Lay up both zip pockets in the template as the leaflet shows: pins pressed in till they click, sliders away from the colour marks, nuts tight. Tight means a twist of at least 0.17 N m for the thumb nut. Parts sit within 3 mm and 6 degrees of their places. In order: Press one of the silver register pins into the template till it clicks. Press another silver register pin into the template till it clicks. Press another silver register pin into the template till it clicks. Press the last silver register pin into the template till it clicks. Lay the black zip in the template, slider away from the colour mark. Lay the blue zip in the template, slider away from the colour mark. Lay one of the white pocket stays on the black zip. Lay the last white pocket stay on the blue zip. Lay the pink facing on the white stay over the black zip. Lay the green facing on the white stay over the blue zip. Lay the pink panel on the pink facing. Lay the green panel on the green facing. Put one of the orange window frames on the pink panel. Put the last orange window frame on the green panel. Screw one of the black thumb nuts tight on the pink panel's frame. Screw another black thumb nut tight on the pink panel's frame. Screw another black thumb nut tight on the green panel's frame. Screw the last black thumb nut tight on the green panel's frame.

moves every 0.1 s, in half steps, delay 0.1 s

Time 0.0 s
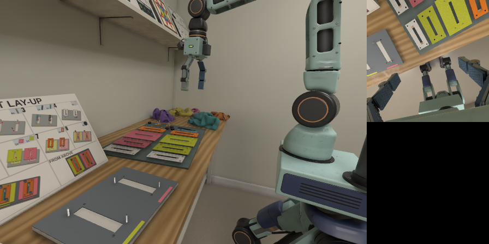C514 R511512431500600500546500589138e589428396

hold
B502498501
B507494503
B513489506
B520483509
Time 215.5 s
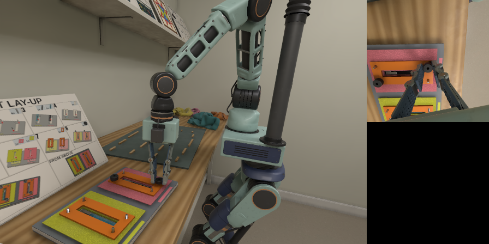C514 R486575379500600499597500476023e545445402

R501502502500610500500e528520463
R501502502500600500514
R499502503502562499513
R499502503
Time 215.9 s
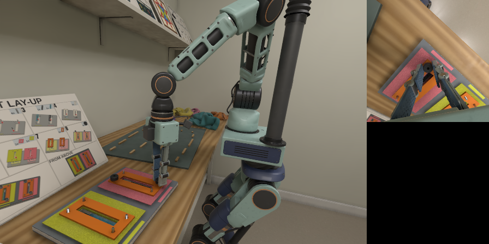C514 R486575379500600499554499416027e551448395

hold
hold
hold
hold
hold
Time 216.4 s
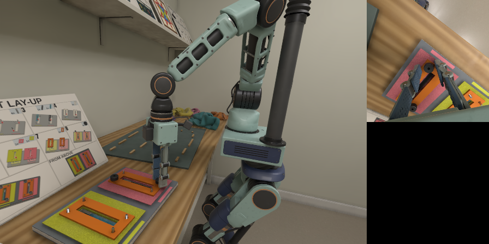C514 R486576380500600500551500414036e551449394

hold
hold
R500500500500454500500
R500500500500408500500
R500500500500392500500
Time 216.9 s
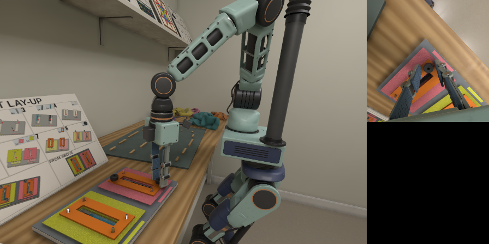C514 R486576380500600500571500429036e550448395

R500498500500392500500
R500498500500392500500
R500500500500394500500
R499500498499392498500
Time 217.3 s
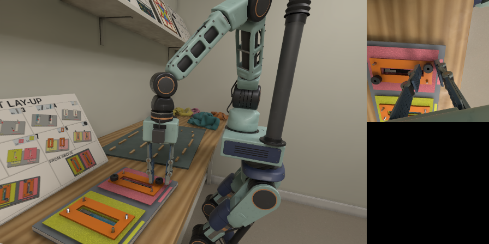C514 R486576380500600500600500504036e545445402

R499500498499392498500
R500500500500392500500
R502500499500394500500
R500498500500394500500e484494520
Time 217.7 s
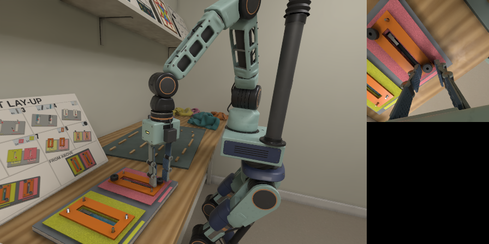C514 R486576380500600500564500577036e539443408

R498500501500392500500
R500500500499392498500
R500500500499392498500
R500498500500392500500
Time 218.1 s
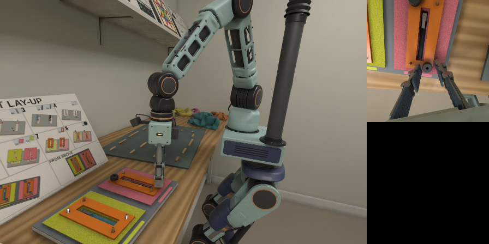C514 R486576380500600500487500599036e535442413

R502500499500392500500
R500500500500392500500
R500500500500392500500
R500500500500392500500e486502520
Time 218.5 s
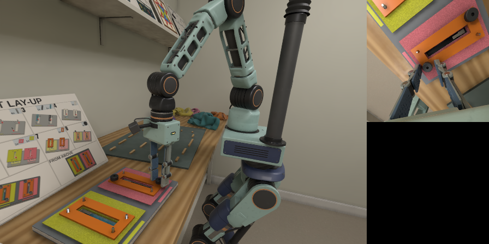C514 R486576380500600500418500557036e530441419

R500500500500392500500
R499500498500392500500
R500500500500394500500
R500500500500394500500
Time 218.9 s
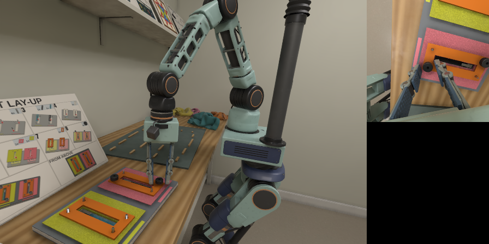C514 R486576380500600500403500477036e527442424

R500498500500394500500
R500498500498392501500
R500500500498390501500
R500502500500392500500e479506520
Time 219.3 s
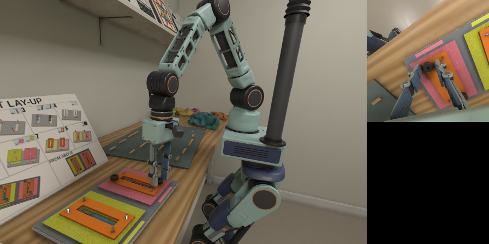C514 R486575380500600500451500413036e522443429

R500500500500394500500
R500500500501392502500
R498500501499390503500
R499500498500390500500
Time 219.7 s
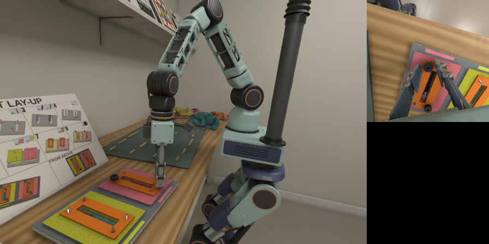C514 R486576380500600500531500405036e517445434

R500500500500400500500
R500500500498438501500
hold
R499498498500498500500
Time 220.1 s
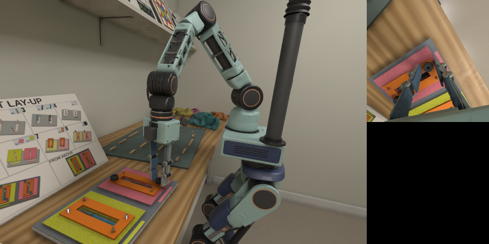C514 R486576380500600500579500439036e512447440

R500500500500502500482
R500500500
hold
hold
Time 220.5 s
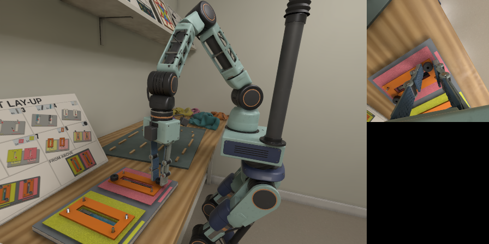C514 R486576380500600500579500438024e512447440

hold
hold
R500500500500500500494
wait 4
R500500500502546499500
R500500500501592497500
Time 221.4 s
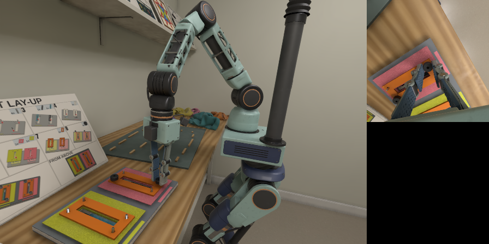C514 R486576380500600500575500434023e512447440

R500502500500606500500
R500502500500608500500
R500502500499608498500e527488468
R500502500499606498500
